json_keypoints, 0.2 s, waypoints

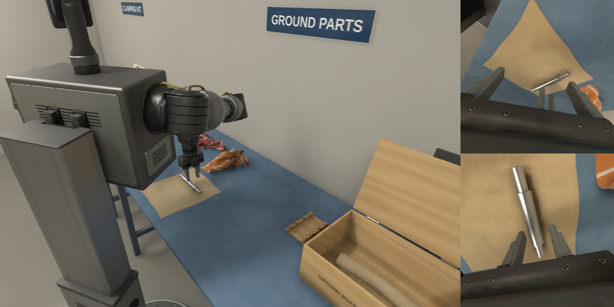R 461 -38 58, 0 0 -100, 85 -53 0, 41. L 398 132 129, 0 -43 -90, 100 -1 0, 110. Base. Camera -505 -580 803, 82 30 -49, 34 -94 -1
{"right": {"points": [460.9, -37.8, 177.8, 435.5, -21.6, 57.6, 487.4, -54.3, 57.9]}, "left": {"points": [397.7, 183.6, 237.3, 462.5, 131.8, 128.9, 332.5, 133.1, 128.5]}, "base": [0.0, 0.0, 0.000]}

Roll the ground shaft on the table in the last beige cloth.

{"right": {"points": [462.3, -112.8, 179.7, 439.7, -98.5, 59.6, 485.4, -127.9, 59.8]}, "left": {"points": [432.5, 167.7, 233.8, 484.7, 119.1, 122.2, 373.5, 132.3, 120.6]}, "base": [0.0, 0.0, 0.001]}
